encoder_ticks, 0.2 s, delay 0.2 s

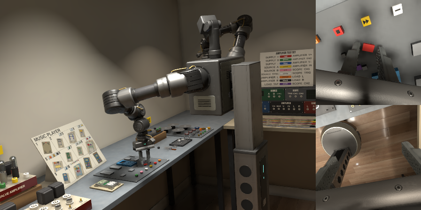R joints 9 135 5 129 -69 43 135, 305 -465 436, 0 0 -100, 0 -100 0, 110. L joints 80 34 -113 116 -67 -20 140, 406 232 26, 0 0 -100, 50 86 0, 29. Torso joints 792. Base. Camera -643 1602 623, 55 -82 -16, -83 -55 -9
2150,3583,2107,3511,1265,2536,3589,110,2960,2432,761,3366,1281,1825,3635,29,792,0,0,2048

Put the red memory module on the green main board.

2150,3583,2107,3511,1265,2536,3589,110,2952,2431,760,3358,1286,1821,3633,17,792,0,0,2048
